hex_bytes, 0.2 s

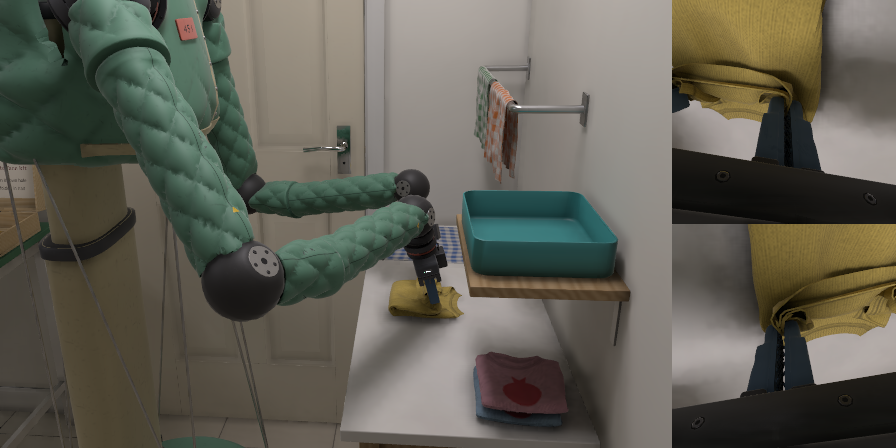R 200 646 1295, 25 95 16, -3 -16 99, 4. L 203 647 1416, 17 92 -35, 35 28 89, 3. Base. Camera 1477, -1 34 94, 100 2 0

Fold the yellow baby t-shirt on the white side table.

7F87F683380A80A800FC67FF80D824800800800FDA800800800
